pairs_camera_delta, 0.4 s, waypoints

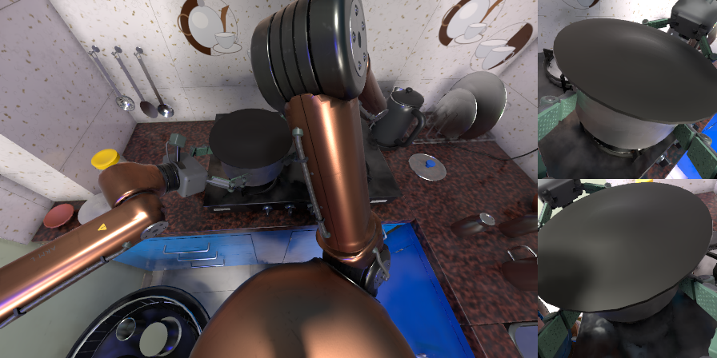R 23 -106 608, -76 51 41, -26 -81 53, 138. L -105 -50 567, 60 -24 76, 72 58 -38, 138. Camera 667, 0 -55 -83

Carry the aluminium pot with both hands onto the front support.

R: position x=-6 y=+15 z=+8 rotation rx=-0.6 ry=-0.3 rz=+0.0 | L: position x=+12 y=+12 z=+12 rotation rx=-0.2 ry=+0.5 rz=+0.8
